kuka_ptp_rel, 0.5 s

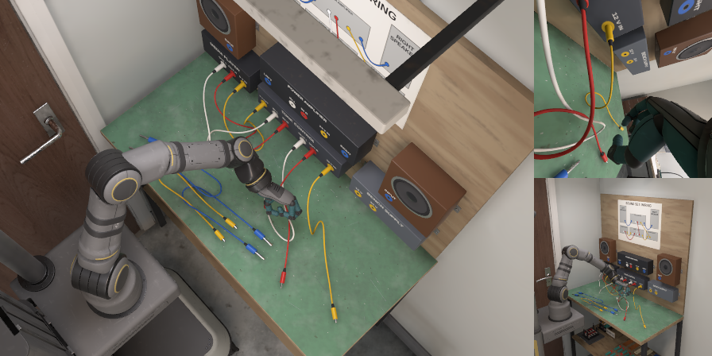R joints -28 28 -35 107 132 -53 -98, 464 -157 104, -29 -35 -89, 50 -85 17, 10, tips 15 23 90, 15 55 92, 5 36 62. Torso joints 538. Base. Camera 86 -510 1593, 26 28 -92, 73 -68 0

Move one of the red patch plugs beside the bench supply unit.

PTP_REL {A1 7.11, A2 0.82, A3 -3.78, A4 7.62, A5 -3.19, A6 11.40, A7 -10.54}
